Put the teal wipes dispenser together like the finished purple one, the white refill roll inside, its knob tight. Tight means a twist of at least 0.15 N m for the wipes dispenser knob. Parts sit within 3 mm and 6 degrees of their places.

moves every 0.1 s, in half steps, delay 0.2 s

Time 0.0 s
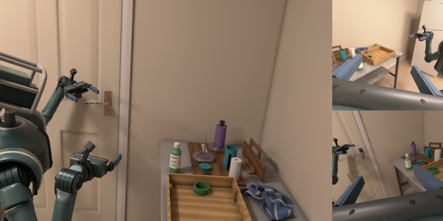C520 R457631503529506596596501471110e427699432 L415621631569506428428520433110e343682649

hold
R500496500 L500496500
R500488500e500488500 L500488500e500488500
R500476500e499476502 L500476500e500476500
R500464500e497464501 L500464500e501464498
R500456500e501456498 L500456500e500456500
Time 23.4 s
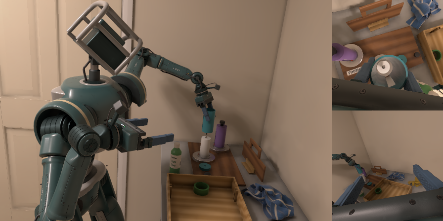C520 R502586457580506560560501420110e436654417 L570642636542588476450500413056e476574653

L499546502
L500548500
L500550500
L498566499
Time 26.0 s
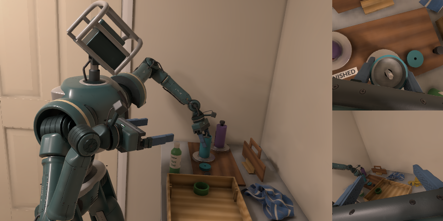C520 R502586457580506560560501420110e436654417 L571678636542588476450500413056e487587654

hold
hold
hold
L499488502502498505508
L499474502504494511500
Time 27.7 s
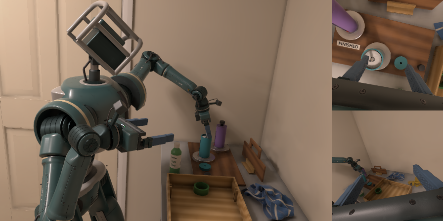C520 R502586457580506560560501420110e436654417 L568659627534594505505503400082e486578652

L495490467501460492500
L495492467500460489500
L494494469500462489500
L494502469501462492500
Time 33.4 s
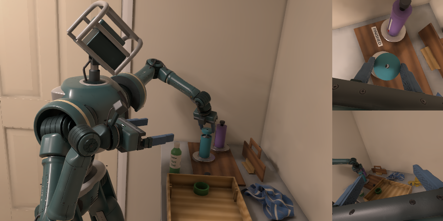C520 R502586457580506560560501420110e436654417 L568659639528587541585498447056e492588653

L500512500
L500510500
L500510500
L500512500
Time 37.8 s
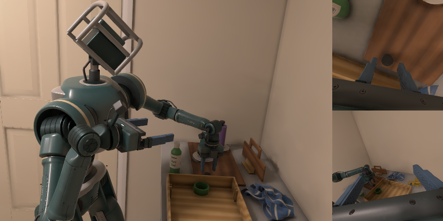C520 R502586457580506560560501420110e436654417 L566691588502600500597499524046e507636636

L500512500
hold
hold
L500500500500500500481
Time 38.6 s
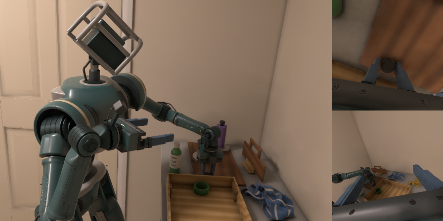C520 R502586457580506560560501420110e436654417 L566697588502600500597498523029e506638635

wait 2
L500488504500496500500
L501472513500492500500
L502448529500488500500
L502432545500484500500
L503424561500480500500
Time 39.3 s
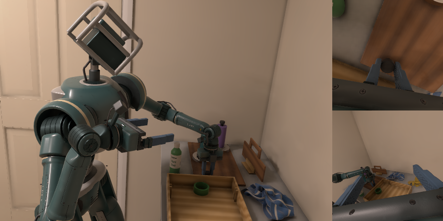C520 R502586457580506560560502420110e436654417 L566694589502600500596498526028e506637636

L503426567500478500500
L503428571499476502500
L502428573499478502500
L503430576500478500500
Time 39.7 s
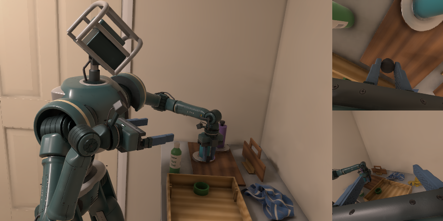C520 R502586457580506560560501420110e436654417 L566679601502600500592498539028e504626644

L503432576500478500500
L502434578500478500500
L503438580500478500500
L504454585500478500500
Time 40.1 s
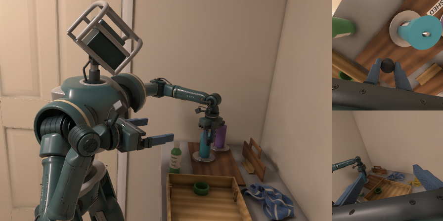C520 R502586457580506560560501420110e436654417 L567664617502600499584499554028e499609651

L503476582500480500500
L502502558500486500500
L500518529
L500518509502498501500
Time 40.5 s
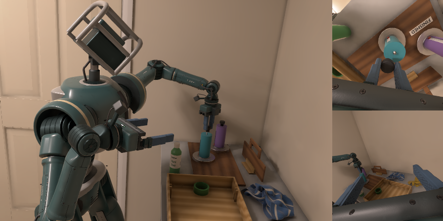C520 R502586457580506560560502420110e436654417 L567654634502600499575499566028e495588652

hold
hold
hold
L500502500
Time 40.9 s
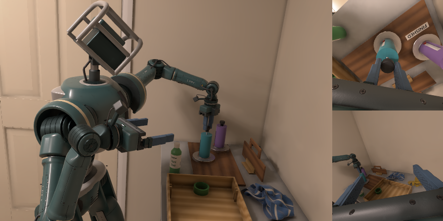C520 R502586457580506560560502420110e436654417 L568657638502600500573499569028e495588652

L500504500
L500508500
L500510500
L500512500
L500512500
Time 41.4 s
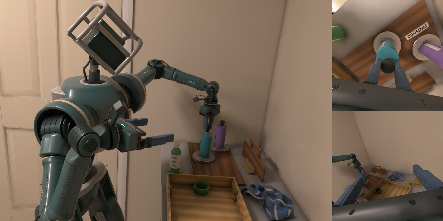C520 R502586457580506560560501420110e436654417 L568658638502600500573499569028e495588652

L498512499
L498514499
hold
hold
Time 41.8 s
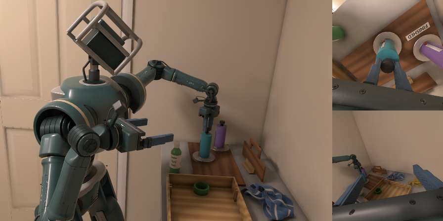C520 R502586457580506560560501420110e436654417 L567660638501600500573499569028e495589652

hold
L500502500498524499500
L500502500500552500500
L500502500500582500500
L500502500500602500500
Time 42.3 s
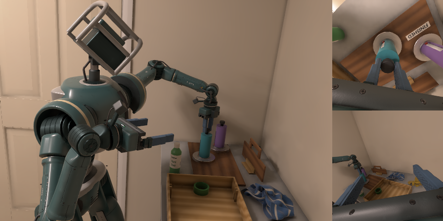C520 R502586457580506560560502420110e436654417 L568660638502600500577499564028e495589652

L500502500500612500500
L500502500500614500500
L500502500500614500500
L500502500500614500500
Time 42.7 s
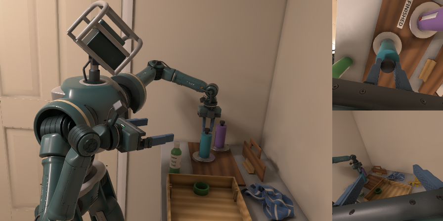C520 R502586457580506560560502420110e436654417 L568660638502600500600498501028e495589652

L500502500502616501500
L500502500502616501500
L500504500500614500500
L500502500500614500500
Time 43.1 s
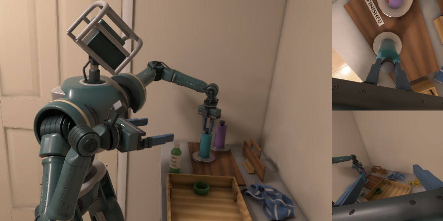C520 R502586457580506560560501420110e436654417 L568660638502600500568499427028e495590652

L500502500500614500500
L500504500500614500500
L500504500502614501500
L500504500502616501500
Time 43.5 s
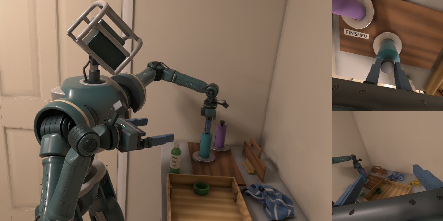C520 R502586457580506560560501420110e436654417 L568660638502600500491500400028e495591652

L500504500500616500500
L500504500500614500500
L500504500500614500500
L500504500500614500500
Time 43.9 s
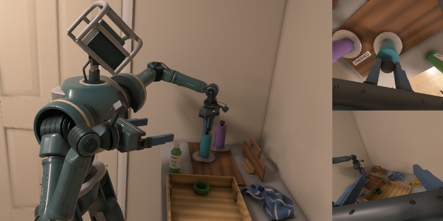C520 R502586457580506560560501420110e436654417 L568660638502600500420502440028e494591652

L500504500500614500500
L500504500502614501500
L502504501502616501500
L502504501500616500500
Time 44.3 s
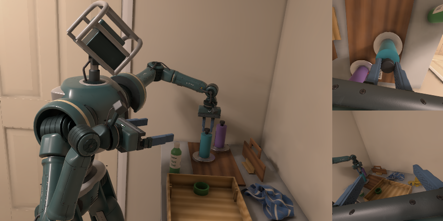C520 R502586457580506560560501420110e436654417 L568660638502600500402502518028e494591652

L502504501500614500500
L502504501500610500500
L502504501500592500500
L502504501500568500500
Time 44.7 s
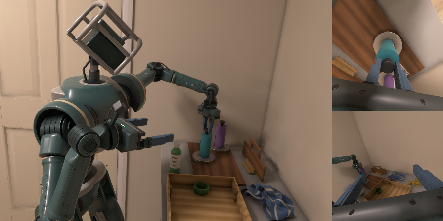C520 R501586457580506560560501420110e436654417 L567660638502600500448501585028e494591653

L502502501500538500500
L502502501500514500500
hold
hold
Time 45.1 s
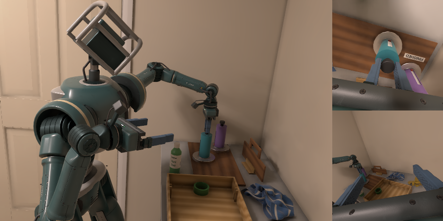C520 R502586457580506560560501420110e436654417 L567660638502600500496500600028e494592653

L502502501500460500506
L502504501500420500500
L502502501500398500500
L500498500500390500500
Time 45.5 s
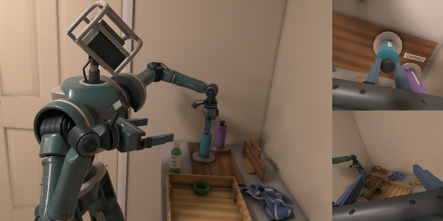C520 R502586457580506560560502420110e436654417 L567660638502600500488501599033e494592653

L500498500500386500500
L500500500500386500500
L500500500500386500500
L500500500500386500500
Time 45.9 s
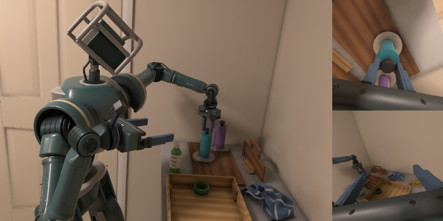C520 R502586457580506560560501420110e436654417 L568660638502600500421501562034e494592652

L500500500500386500500
L500500500500386500500
L500500500500384500500
L500500500500384500500
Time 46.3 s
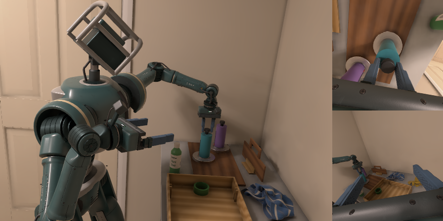C520 R502586457580506560560501420110e436654417 L568660638502600500401502484034e495591652

L500500500500386500500
L500500500500386500500
L500500500500386500500
L500500500500386500500
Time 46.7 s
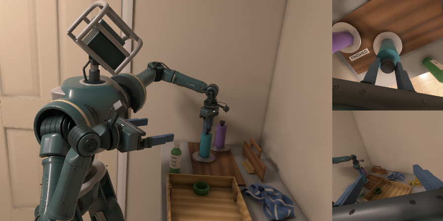C520 R502586457580506560560501420110e436654417 L568660638501600500446501416034e495591652

L500500500500386500500
L500500500500386500500e497502501
L500500500500386500500
L500500500500386500500
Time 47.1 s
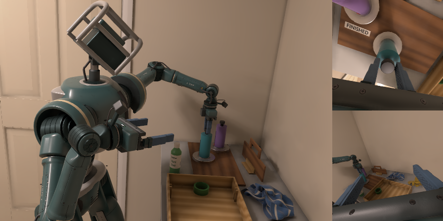C520 R502586457580506560560501420110e436654417 L568660638501600500526499403034e495591652

L500500500500386500500
L500500500500386500500
L500500500500384500500
L500500500500384500500
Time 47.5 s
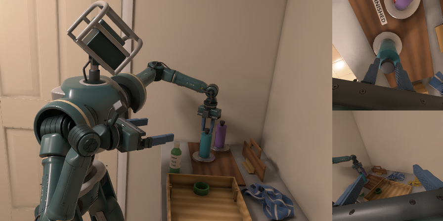C520 R502586457580506560560502420110e436654417 L568660638502600500589498454034e495591652

L500500500500386500500
L500500500500388500500
L500500500500394500500
L500500500500414500492
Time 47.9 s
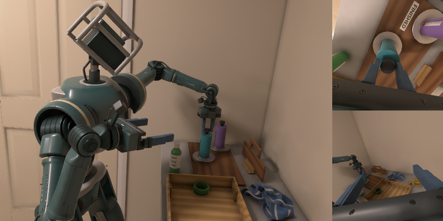C520 R502586457580506560560501420110e436654417 L568660638502600500593498536034e495590652

L500500500500480500500
L500500500500552500500
L500500500500596500500
L500500500500610500500
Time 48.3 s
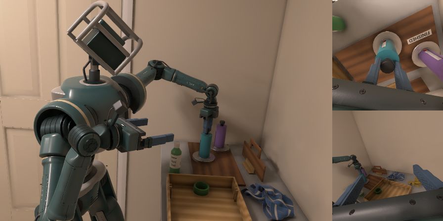C520 R502586457580506560560501420110e436654417 L568660638502600500563499578029e495589652

L500500500500614500500
L500500500500614500500
L500500500500614500500
L500500500500614500500
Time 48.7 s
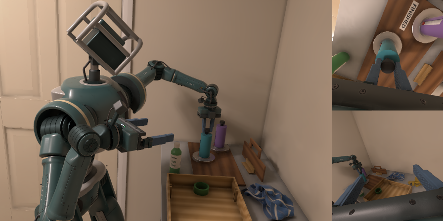C520 R502586457580506560560501420110e436654417 L568660638502600500599498514029e495589652

L500500500500614500500
L500500500500616500500
L500500500500616500500
L500500500500614500500
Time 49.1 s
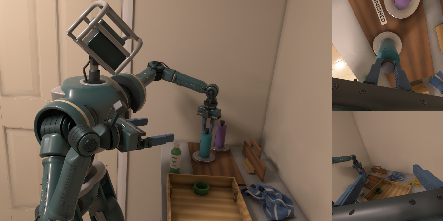C520 R502586457580506560560501420110e436654417 L568661638502600499577498436029e495590652

L500500500501614498500
L500500500501614498500
L500500500500614500500
L500500500502614501500
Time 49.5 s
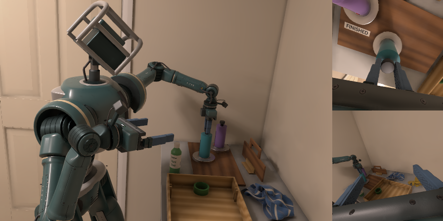C520 R502586457580506560560501420110e436654417 L568661638502600500504500400029e495591652

L500500500502616501500
L500500500500616500500
L500502500500614500500
L500502500500614500500
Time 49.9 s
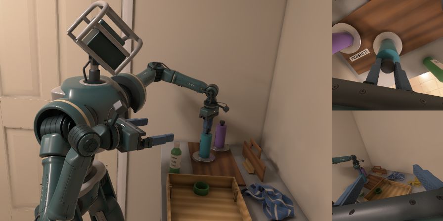C520 R502586457580506560560502420110e436654417 L568661638501600500429501430029e495592652

L500502500500614500500
L500502500500614500500
L500502500500614500500
L500502500500616500500
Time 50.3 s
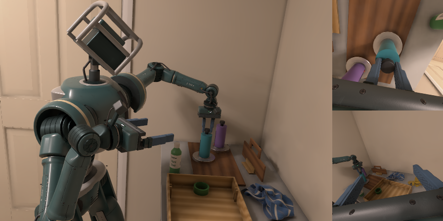C520 R502586457580506560560501420110e436654417 L568661638502600500400502505029e495592652

L500502500500616500500
L500502500500614500500
L500502500500606500500
L500502500500592500500
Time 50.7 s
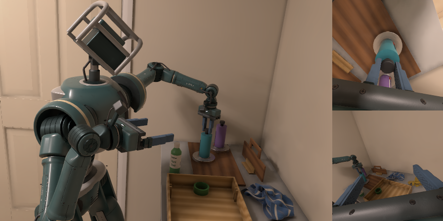C520 R502586457580506560560502420110e436654417 L568661638502600500437501578029e494592653

L500502500500556500500
hold
L500502500500504500500
hold
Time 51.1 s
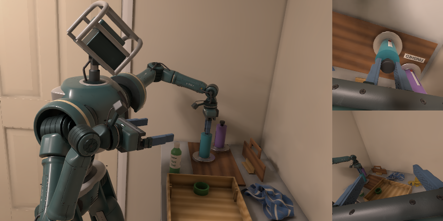C520 R502586457580506560560502420110e436654417 L568661638502600500495500600029e494592653

hold
L500502500500460500506
L500502500500420500500
L502500501500396500500
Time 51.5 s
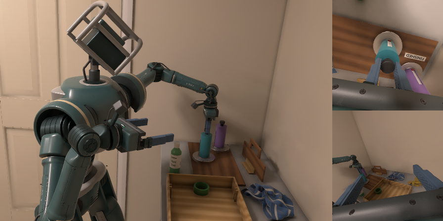C520 R502586457580506560560502420110e436654417 L568661638502600500498500600029e494592653

L502498501500390500500
L500500500500386500500
L500500500500386500500
L500500500500386500500
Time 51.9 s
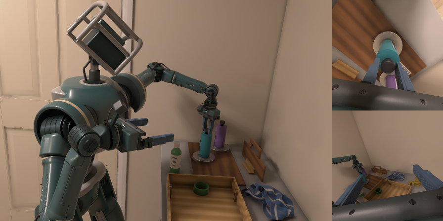C520 R502586457580506560560502420110e436654417 L568661638502600500436501577035e495592652

L500500500500386500500
L500500500500386500500
L500500500500386500500
L500500500500386500500
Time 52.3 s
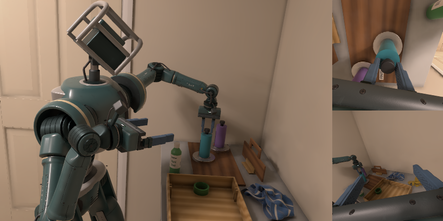C520 R502586457580506560560501420110e436654417 L568661638502600500400502504035e495592652

L500500500500384500500
L500500500500384500500
L500500500500386500500
L500500500501386498500
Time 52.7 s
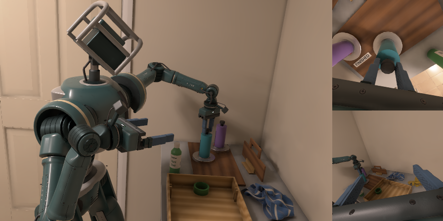C520 R502586457580506560560501420110e436654417 L568661638501600500430501428035e495592652

L500498500501386498500
L500500500500386500500
L500500500498386499500
L500500500500386500500e497502501
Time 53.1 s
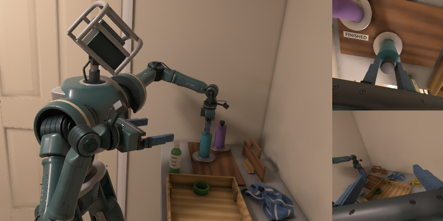C520 R502586457580506560560501420110e436654417 L568661638502600500506500400035e495591652

L500500500500386500500
L500500500500386500500
L500500500500384500500
L500500500500384500500
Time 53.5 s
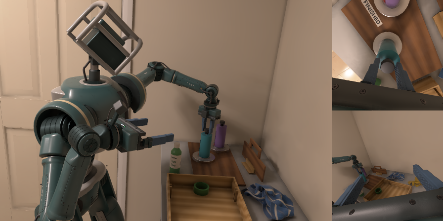C520 R502586457580506560560501420110e436654417 L568661638502600500578499437035e495591652

L500500500500386500500
L500500500500386500500
L500500500500388500500
L500500500500394500500
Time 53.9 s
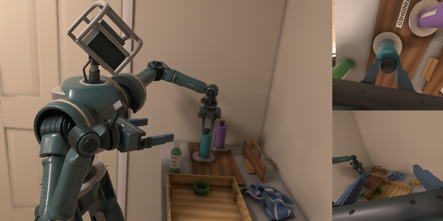C520 R502586457580506560560501420110e436654417 L568661638502600500599498516035e495590652

L500500500498414499492
L500500500498480499500
L500500500500552500500
L500500500500596500500
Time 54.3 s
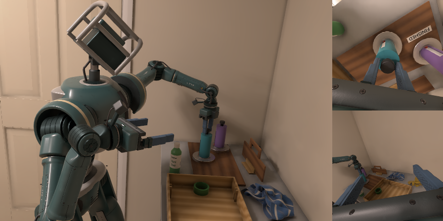C520 R502586457580506560560502420110e436654417 L568661638502600500562499579031e495589652

L500500500500610500500
L500500500500614500500
L500500500500614500500
L500500500500614500500
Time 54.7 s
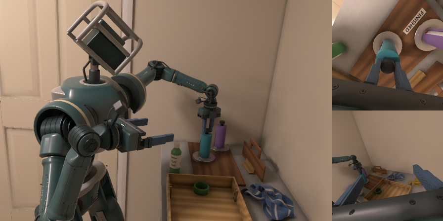C520 R502586457580506560560502420110e436654417 L568661638502600499594498534029e495590652

L500500500500614500500
L500500500501616498500
L500500500501616498500
L500500500500614500500
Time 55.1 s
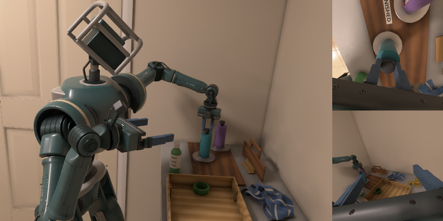C520 R502586457580506560560501420110e436654417 L568661638501600499589499454029e495591652

L500500500500614500500
L500500500500614500500
L500500500500614500500
L500500500500614500500
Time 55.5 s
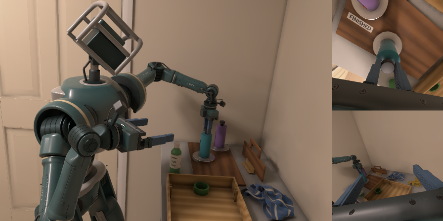C520 R502586457580506560560501420110e436654417 L568661638501600500525499403029e495591652

L500500500501616498500
L500500500501616498500
L500500500500614500500
L500500500500614500500
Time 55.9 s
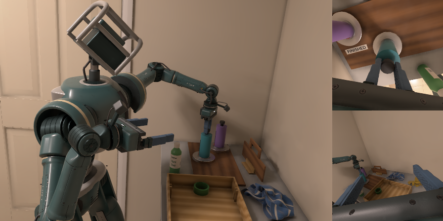C520 R502586457580506560560501420110e436654417 L568661638502600500445501416029e495591652

L500500500500614500500
L500500500500614500500
L500500500500614500500
L500500500500616500500
